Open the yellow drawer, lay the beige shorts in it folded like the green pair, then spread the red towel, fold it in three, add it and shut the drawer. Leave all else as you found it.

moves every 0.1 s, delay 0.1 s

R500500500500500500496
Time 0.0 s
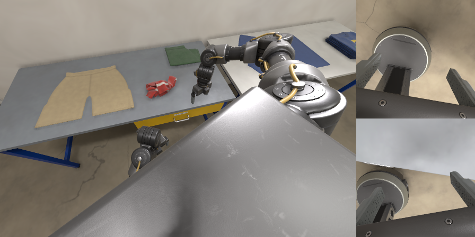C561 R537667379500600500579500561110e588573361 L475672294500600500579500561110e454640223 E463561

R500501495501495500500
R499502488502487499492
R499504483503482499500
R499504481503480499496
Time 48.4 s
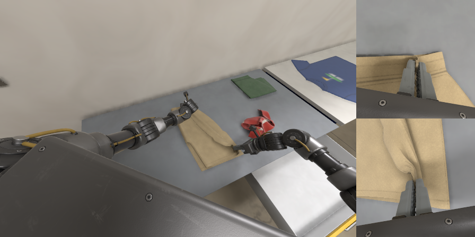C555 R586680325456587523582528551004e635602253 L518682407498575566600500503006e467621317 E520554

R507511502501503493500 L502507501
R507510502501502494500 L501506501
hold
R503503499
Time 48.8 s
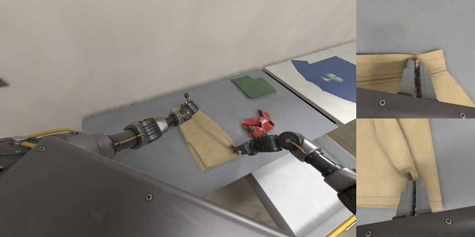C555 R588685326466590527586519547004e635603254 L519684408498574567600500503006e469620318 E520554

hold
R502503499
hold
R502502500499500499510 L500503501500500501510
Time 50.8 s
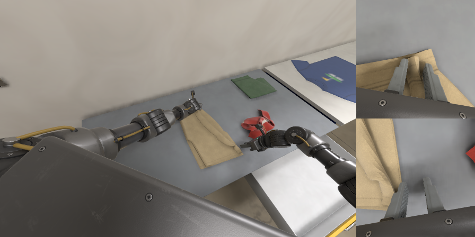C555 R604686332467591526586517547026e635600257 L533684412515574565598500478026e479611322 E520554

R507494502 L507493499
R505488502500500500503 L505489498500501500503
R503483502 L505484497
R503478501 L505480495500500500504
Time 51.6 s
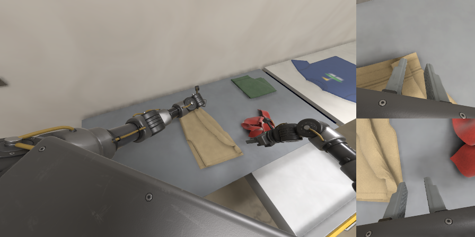C555 R607673333467591526587517547029e639594257 L538672410517574565597500475030e473613323 E520554

R500500500500500500500 L500501500
R500500500
hold
hold
hold
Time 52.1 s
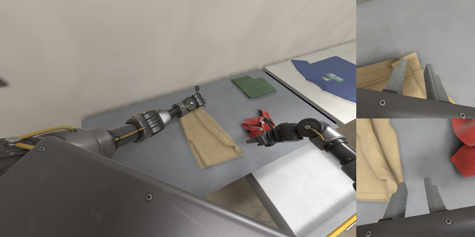C555 R607673333468591526587517547029e639593257 L537672410517574565597500475030e472614323 E520554

hold
R500499500e502500500 L500499500e498504501
Re503503499 Le496509501
Re504506499 Le495513502
Re505508499 Le495516502
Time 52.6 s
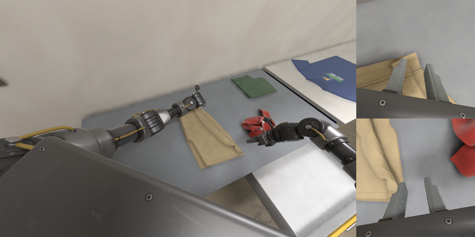C555 R607671333467591526587517547029e639592257 L538671410517574565597500475030e472614323 E520554

Re505509499 Le494518502
Re505510499 Le494519503
Re505511500 Le495519503
Re505511500 Le496520503
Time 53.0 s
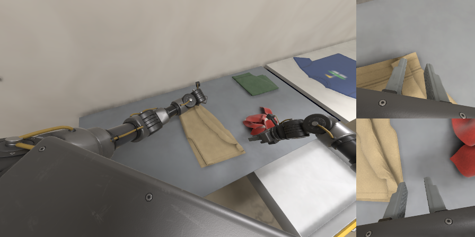C555 R607664333468591526587517547029e641589257 L537664410517574565597500475030e469614324 E520554

Re504511500 Le497519502
Re504509500 Le498516502
R500500500e503508500 L500500500e499512502
R500501500e502506500 Le499510502
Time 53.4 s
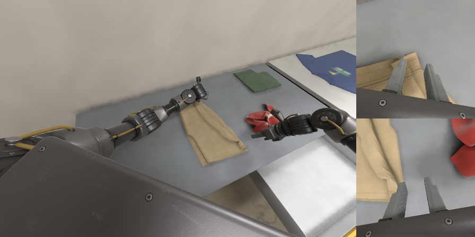C555 R607656333468591526587517547029e643585257 L538655410517574565597500474030e468613325 E520554

Re501504500 L500501500
hold
hold
hold
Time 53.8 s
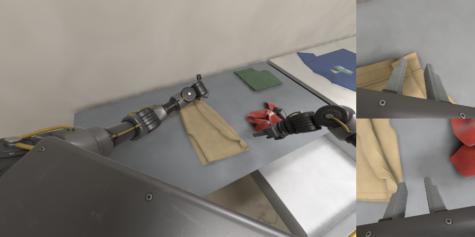C555 R607653333468591526587517547029e644584257 L538652410517574565597500475030e468613325 E520554

R499500500500499500506 L499499497500500500506
R496498501501493498500 L495497485499503501500
R492495503501486496512 L490494472497507501512
R489494503501482495500 L487493466497509501500
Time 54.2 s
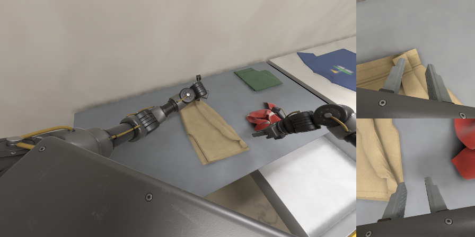C555 R606653334467591525584515553039e643584258 L536652406518575563596501472042e465615324 E520554

R488494504501481494506e495483519 L487494464497510502506
R487497504501481494500e494483520 L490496465497509502500
R488497505501481494506e491486521 L493497465497509502506
R486498504501481495500e490486521 L494498465497509502500
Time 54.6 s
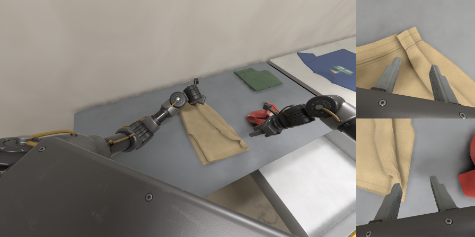C555 R601650336469593518567508574053e641578265 L532649391525578557591501459054e459624316 E520554

R486498505501481495505e489485521 L494499465497509502506
R484498505501481495500e488486521 L496500465497509502500
R483499505501481494506e487484521 L499501465497509502504
R483499506501482494500e485486522 L502503465497509503500
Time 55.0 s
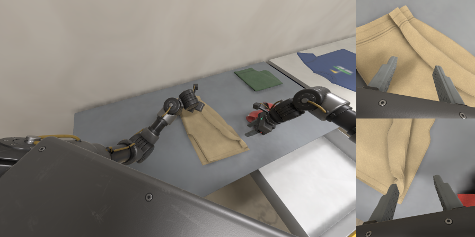C555 R595650338472595511545503589064e637573274 L530649377530581551585502448064e460632304 E520554

R483499506501482495506e483490522 L504504463497510503504
R482500506501481495500e482487522 L505507460497510502500
R482500506501481495505e481484522 L506510458497509502504
R479500508501482495500 L506512458497509502500
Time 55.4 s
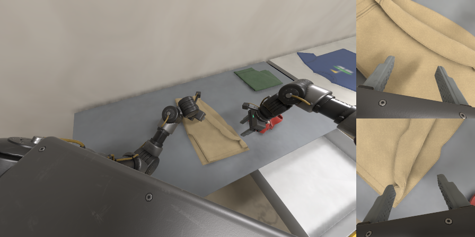C555 R588650340477597506519499598075e630567282 L531651361534584543577502436072e466637290 E520554

R478501508501484495500 L506512462497508502500
R485502505500490496500 L504508476498505501500
R494501502500496499500
R499500501500499500505 L501501498499501500504e497501498
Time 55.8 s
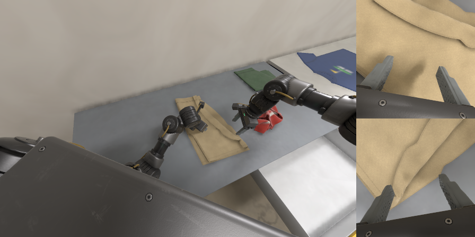C555 R581650343482598502500498600075e622564290 L534654348535586537571501430072e469640279 E520554

R490502504501494498500 L503505490498503501500e497502492
R477504508501488496500 L504510479498506502500e498503484
R477503507500489497500 L503509481499506501500e497504487
R489501504500495499500 Le494503495
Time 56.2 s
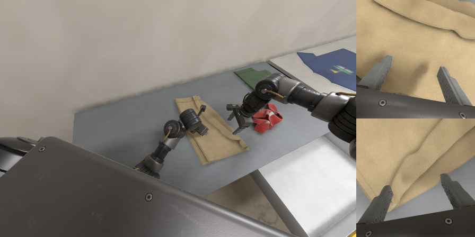C555 R575652345485599501489497599080e616563294 L535657343536587533567501426076e468641275 E520554

Le493502500
hold
R501500499 L501500499e493501504
R496500501500498499505 L499501499499501500504e494501503
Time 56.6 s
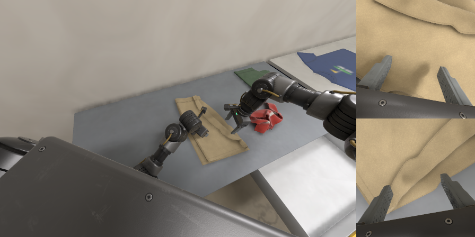C555 R574652345485599501487497599080e613563295 L535658342537587533566501425076e465642274 E520554

R482503506501492497500 L499505494498504501500e501500495
R470506511501486496510 L501509491498506501500
R464508512501483495500 L502511493499504501500
R466509512501482495505 L500510498
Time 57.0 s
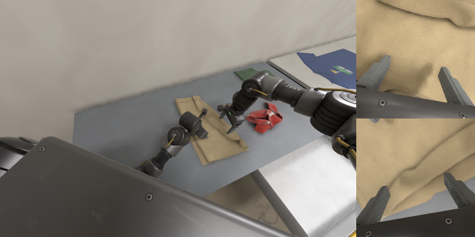C555 R566653348489599500474497596090e607563299 L535660340538588529561499421080e466642272 E520554

R470509511501482495500 L500509500
R476510509501482495505 L500508500
R483509506501482495500 L500508499
R490509504501484495500 L500508499
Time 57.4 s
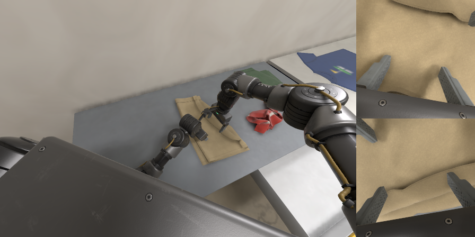C555 R554658352496600499449499586100e589564305 L536664340537588528561500421080e466642270 E520554

R495508502501490497500 L500508500
R498509500 L500507500
R501509500 L500504500
R501510500
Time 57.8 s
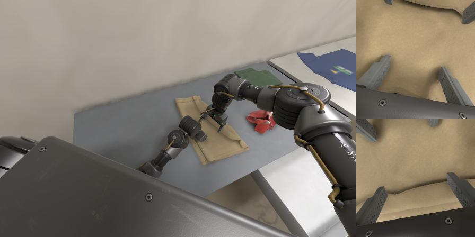C555 R553661353500600500439500579100e583565307 L536667340537588529561500421080e465643270 E520554

R500510501
R500510500
R500510500
R500509500
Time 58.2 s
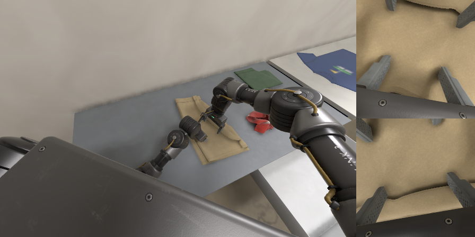C555 R553665353500600500439500579100e581568306 L536667340537588529561500421080e465643270 E520554

hold
R500502501
hold
hold
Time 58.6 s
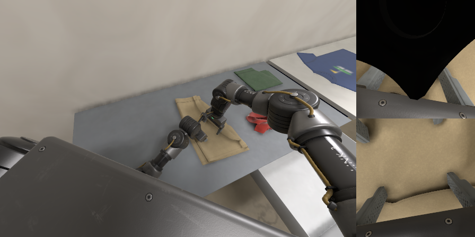C555 R553667353500600500439500579100e581570306 L536667340537588529561500421080e465643270 E520554

hold
R504501503
R507501505
R509501507501500499500
R511500508
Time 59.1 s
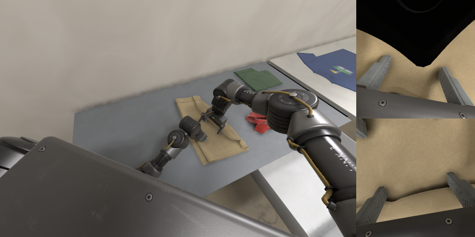C555 R554667354500600500439500579100e580570306 L536667340538588529561500421080e465643270 E520554

R513500510501500499500
R514501511501500499500
R515501511501500499500
R515500512501500498500
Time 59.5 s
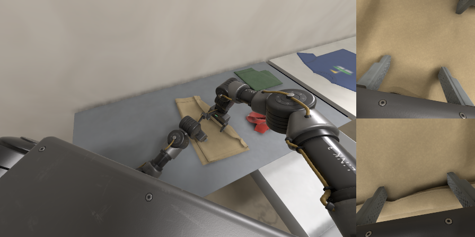C555 R559667358501600501439500579100e579570306 L536667340537588529561500421080e464643270 E520554

R515500512
R515500512501500499500
R515500511501500499500
R514501511501500498500
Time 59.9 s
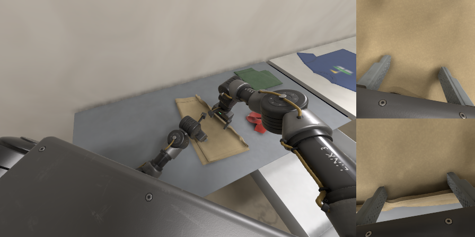C555 R566667363503600503439500580100e576571307 L536667340538588529561500421080e465643270 E520554

R513501510502500497500
R512501510502500497500
R513500510503500497500
R512500510503500496500
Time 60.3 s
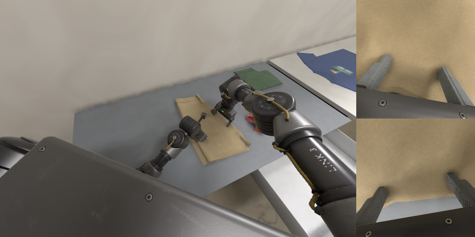C555 R571667367506600505439500579100e571573307 L536667340538588529561500421080e465643270 E520554

R513500510503500496500
R511501509503500496500
R512500509503500496500
R511500509502500496500
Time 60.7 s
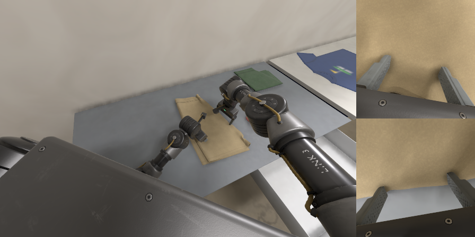C555 R576667370512599509439500579100e568575306 L536667340538588529561500421080e465643270 E520554

R511500509502500497500e494505499
R509500508503500497500
R507500505
R502500502501500499500
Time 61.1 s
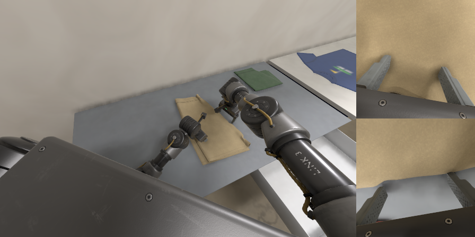C555 R580667374516598512439500579100e566577306 L536667340538588529561500421080e465643270 E520554

R500500501
hold
hold
R500498500 L500501500
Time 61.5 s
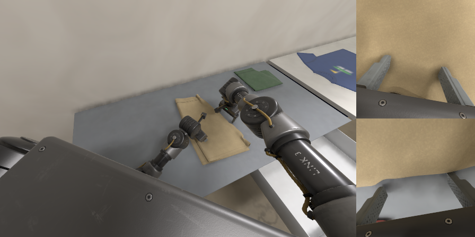C555 R580667374516598513439500579100e566577306 L536667340538588529561500421080e465643270 E520554

R500491500e499492500 L500494500e501491499
R500483501e498484500 L500485500e501482500
R500476500e500476500 L500476500e501477500
R500473498e503473501 L500473499e501477501
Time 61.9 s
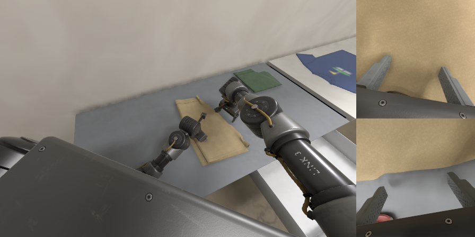C555 R580667374516598513439500579100e565578305 L535667339537588528561500421080e465644269 E520554

R501473499e503474501 L500474500e501477501
R500480500e499479500 L500480500e500478500
R500489500e496488498 L500489500e499483499
Re497496499 L500496500e499491499
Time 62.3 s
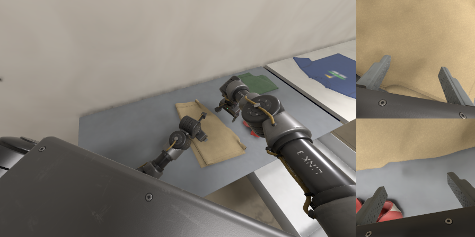C555 R580666374516598513439500579100e566577306 L536666339537588528561500421080e465644270 E520554

Le499499500
hold
hold
hold
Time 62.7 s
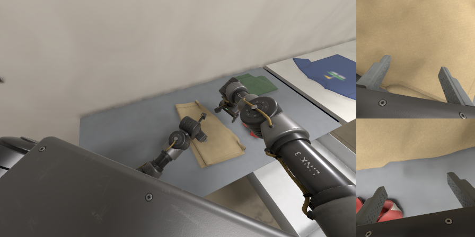C555 R580667374516598513439500579100e566577305 L536667339537588528561500421080e465643270 E520554

R499500498500502500497 L497500502498493501500
R498500496499504501494e503496501 L495500504496485501500
R496501495499505502500e504496501 L493500505495481501500
R497500495499505502497e503497501 L493501505495481501497
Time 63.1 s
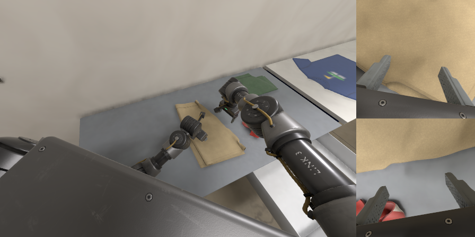C555 R580667373516598511442500581094e566577306 L534667341532590530571498430080e462643274 E520554

R497501494499505502500e502500500 L493501504495481501500
R498501495499505501497e501500499 L494501504494481501500
R498501495499505501500e500500500 L494500504494481501500
R497501495499505501500 L494500504495482501500
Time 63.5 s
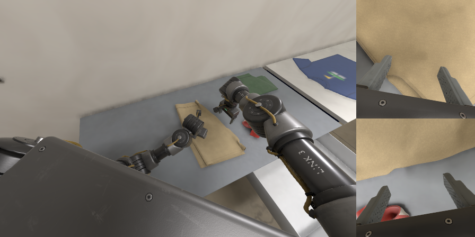C555 R579667371515599509448500585088e567576306 L531668343523592531588494453077e458641284 E520554

R498501495499505502500 L494501503495482502500
R497501496499505502495 L494501503495481502500
R498501496499505501500 L495501503495481501497
R496502495499505501497 L496501502495481501500
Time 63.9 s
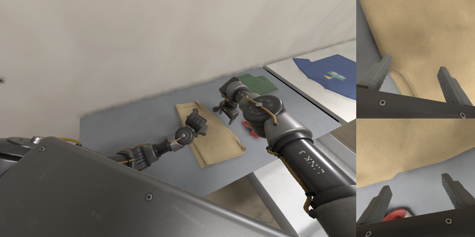C555 R577668369513599507455500589083e567576306 L529668344513595529597494478077e458638292 E520554

R497501496500505502500 L495501502495481501500
R498502496500505502497 L496501502495481501500
R498502496499504501500 L496502502494481501500
R497502496499504501500e500500500 L497501502494482501500
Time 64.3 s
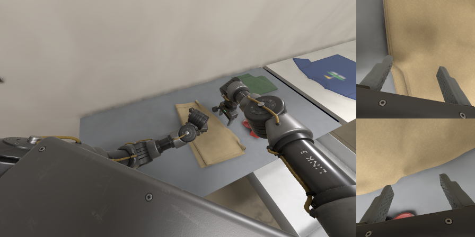C555 R577669368511599506461499592077e568577306 L527669345504597524600494506074e460636297 E520554

R496501497499505501500e500499500 L496501501495481502500
R497501497499505502495e499501500 L496501501495481502497
R497502497499505502500 L497501501495481501500
R498502497499505502500e502500500 L498501501495482501500
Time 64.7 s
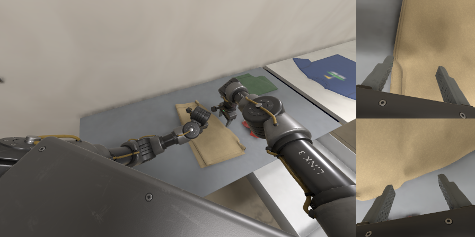C555 R575669366509599503467500595072e567577306 L526669345496599516594498533071e463633300 E520554

R497502497 L499501501497481500500
R498502497500501500500 L499501501498481499500
R497502497 L499501502499481498500
R497502497 L499502502499481498500
